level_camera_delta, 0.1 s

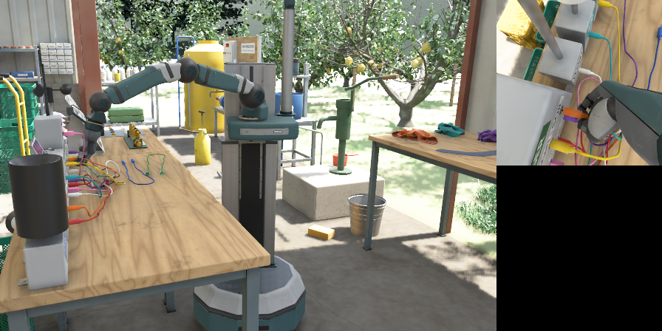R -596 395 1483, -23 63 -74, -13 73 67, 0, tips 11 52 103, 20 45 106, 7 45 62. Base. Camera 482, 0 25 97, 100 -1 0

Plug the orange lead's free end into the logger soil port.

R502497500500499500500t505496498i500502496m500500505 B500500500
